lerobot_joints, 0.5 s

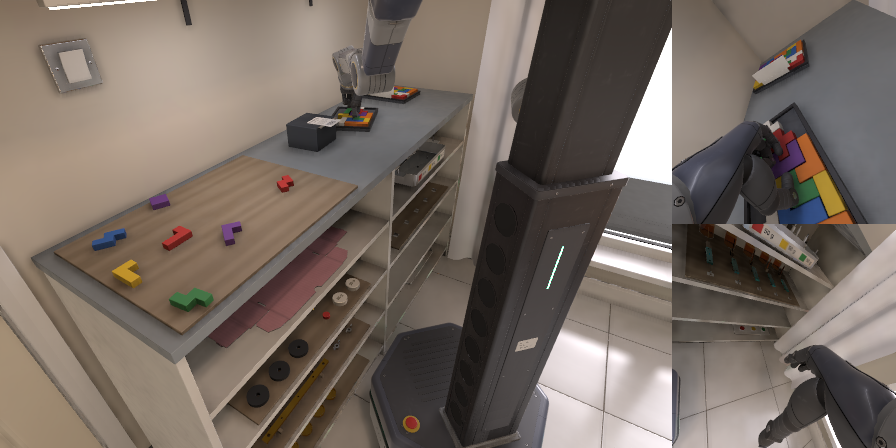R joints -24 17 143 51 25 -59 -136, 220 -331 625, -1 0 -100, 100 1 -1, 96, tips 15 -12 123, 21 106 124, 4 106 125, -13 107 122, -28 104 102. L joints -4 49 3 33 16 -48 -29, 693 125 893, 0 -1 -100, -92 40 0, 16, tips 17 -25 107, 17 -68 108, 7 -43 74, -10 -40 66, -22 -39 59. Torso joints 717. Base. Camera -590 474 1327, 81 -16 -56, -22 -97 -4
{"right_j1.pos": -24.2, "right_j2.pos": 17.3, "right_j3.pos": 143.3, "right_j4.pos": 51.3, "right_j5.pos": 25.1, "right_j6.pos": -59.0, "right_j7.pos": -136.2, "right_grip.pos": 100, "right_thumb_x.pos": 15.0, "right_thumb_y.pos": -12.1, "right_thumb_z.pos": 123.1, "right_index_x.pos": 21.1, "right_index_y.pos": 105.7, "right_index_z.pos": 124.2, "right_middle_x.pos": 4.0, "right_middle_y.pos": 106.3, "right_middle_z.pos": 125.3, "right_ring_x.pos": -12.5, "right_ring_y.pos": 106.7, "right_ring_z.pos": 121.6, "right_little_x.pos": -28.1, "right_little_y.pos": 104.4, "right_little_z.pos": 102.2, "left_j1.pos": -3.6, "left_j2.pos": 48.8, "left_j3.pos": 3.1, "left_j4.pos": 32.9, "left_j5.pos": 15.6, "left_j6.pos": -47.9, "left_j7.pos": -29.4, "left_grip.pos": 16, "left_thumb_x.pos": 17.0, "left_thumb_y.pos": -25.2, "left_thumb_z.pos": 106.8, "left_index_x.pos": 17.1, "left_index_y.pos": -68.1, "left_index_z.pos": 107.6, "left_middle_x.pos": 6.6, "left_middle_y.pos": -43.5, "left_middle_z.pos": 73.9, "left_ring_x.pos": -10.0, "left_ring_y.pos": -40.4, "left_ring_z.pos": 65.8, "left_little_x.pos": -21.9, "left_little_y.pos": -39.3, "left_little_z.pos": 59.1, "t1.pos": 716.9, "forward.pos": 0.0, "left.pos": 0.0, "turn_left.pos": 0.0}

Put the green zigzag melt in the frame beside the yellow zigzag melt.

{"right_j1.pos": -24.2, "right_j2.pos": 17.4, "right_j3.pos": 143.4, "right_j4.pos": 51.3, "right_j5.pos": 25.1, "right_j6.pos": -59.1, "right_j7.pos": -136.3, "right_grip.pos": 100, "right_thumb_x.pos": 14.9, "right_thumb_y.pos": -12.0, "right_thumb_z.pos": 123.1, "right_index_x.pos": 21.1, "right_index_y.pos": 105.6, "right_index_z.pos": 124.3, "right_middle_x.pos": 3.9, "right_middle_y.pos": 106.3, "right_middle_z.pos": 125.3, "right_ring_x.pos": -12.6, "right_ring_y.pos": 106.7, "right_ring_z.pos": 121.6, "right_little_x.pos": -28.2, "right_little_y.pos": 104.3, "right_little_z.pos": 102.2, "left_j1.pos": -0.8, "left_j2.pos": 42.5, "left_j3.pos": 3.2, "left_j4.pos": 52.1, "left_j5.pos": 14.8, "left_j6.pos": -60.9, "left_j7.pos": -27.9, "left_grip.pos": 32, "left_thumb_x.pos": 16.0, "left_thumb_y.pos": -15.2, "left_thumb_z.pos": 107.8, "left_index_x.pos": 16.1, "left_index_y.pos": -79.1, "left_index_z.pos": 108.6, "left_middle_x.pos": 6.7, "left_middle_y.pos": -43.5, "left_middle_z.pos": 74.0, "left_ring_x.pos": -10.1, "left_ring_y.pos": -40.5, "left_ring_z.pos": 65.2, "left_little_x.pos": -21.7, "left_little_y.pos": -39.2, "left_little_z.pos": 59.3, "t1.pos": 716.9, "forward.pos": -0.1, "left.pos": 0.0, "turn_left.pos": 0.0}
